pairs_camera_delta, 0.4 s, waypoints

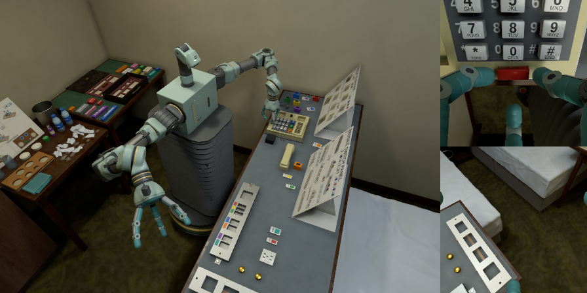R -165 246 815, 41 89 -22, -86 46 24, 142, tips 0 -82 147, 71 41 147, -71 41 147. L 306 -168 1713, 5 70 71, 9 71 -70, 44, tips 0 30 147, 26 -15 146, -25 -14 146. Base. Camera 1182, -6 -70 -71

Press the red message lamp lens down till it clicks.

R: position x=+0 y=+0 z=+0 thumb thumb_x=+0 thumb_y=+0 thumb_z=+0 middle middle_x=+0 middle_y=+0 middle_z=+0 | L: position x=+1 y=-2 z=-3 rotation rx=+0.1 ry=+0.0 rz=+0.1 grip=-4 thumb thumb_x=+0 thumb_y=-5 thumb_z=+0 index index_x=-4 index_y=+2 index_z=+0 middle middle_x=+2 middle_y=+1 middle_z=+0 | base forward=+0 left=+0 turn_left=+0.0
